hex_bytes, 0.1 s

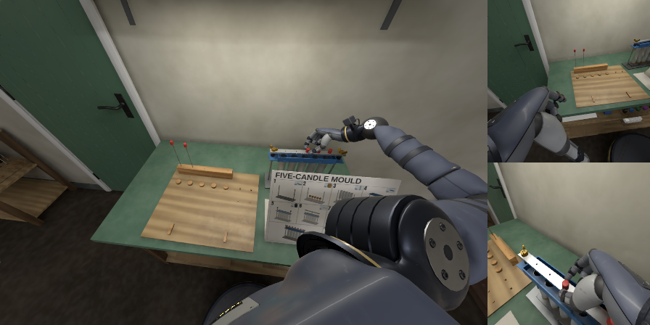R 273 460 506, -54 83 -15, -28 -1 96, 9, tips 15 30 124, 16 63 125, 7 45 64, -10 43 57, -22 42 52. L -480 359 13, 49 87 4, 9 0 -100, 72, tips 15 12 123, 16 -105 124, 6 -43 74, -10 -40 66, -22 -39 60. Base. Head -35 47. Camera 692, 0 73 68, 100 0 0

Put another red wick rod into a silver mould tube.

83D8067B9800800800E408008008008008008008007FD8108017F880F8007F6813800800800800800800413800800800800800800800800800800800800800800800800800800800800
